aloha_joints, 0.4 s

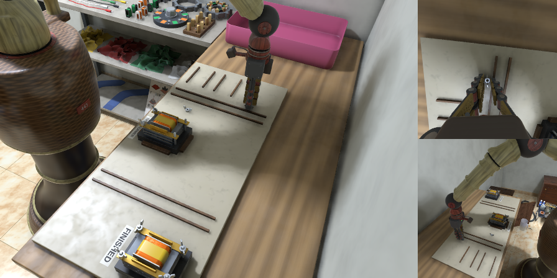R joints -20 43 28 64 0 44 12, 693 248 46, 0 0 -100, 15 -99 0, 16. Torso joints 264. Base. Camera 875 -547 692, -26 64 -72, 91 41 4
[-0.356, 0.753, 0.488, 1.115, 0.003, 0.776, 0.206, 0.12, 0.264, 0.000, 0.000, 0.000]

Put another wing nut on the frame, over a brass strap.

[-0.357, 0.754, 0.486, 1.114, 0.002, 0.780, 0.208, 0.00, 0.264, 0.000, 0.000, 0.000]
